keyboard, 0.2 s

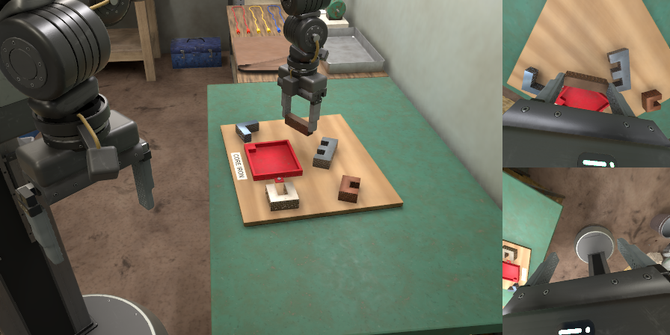R -175 347 374, 0 100 0, -68 0 -73, 110. L 110 509 902, 0 100 0, 63 0 -78, 77. Base. Camera 599, 0 58 81, 100 1 0

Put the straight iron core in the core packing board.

L> a9 f1 s13 e8 x10
